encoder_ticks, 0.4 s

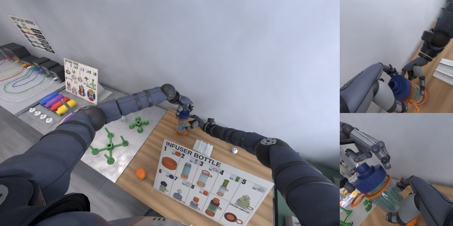R joints 61 10 -124 36 -128 -38 -69, 625 23 93, -15 91 -39, 99 16 0, 62, tips 15 7 124, 23 85 125, 6 84 125, -10 43 56, -22 42 51. L joints 62 24 -73 79 57 -54 12, 621 32 197, 0 1 -100, -75 66 1, 78, tips 15 0 124, 24 -93 126, 6 -93 125, -10 -41 64, -22 -39 57. Torso joints 843. Base. Camera 127 15 752, 65 13 -75, 20 -98 0
2740,2162,633,2457,587,1613,1268,62,15,7,124,23,85,125,6,84,125,-10,43,56,-22,42,51,2751,2321,1220,2949,2692,1436,2186,78,15,0,124,24,-93,126,6,-93,125,-10,-41,64,-22,-39,57,843,0,0,2048

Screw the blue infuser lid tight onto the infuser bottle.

2739,2160,631,2451,585,1611,1271,47,18,51,114,21,61,122,6,64,121,-11,43,55,-21,41,51,2708,2235,1247,2989,2342,1169,2770,78,15,0,124,24,-93,126,6,-93,125,-10,-40,66,-21,-39,59,843,0,0,2048
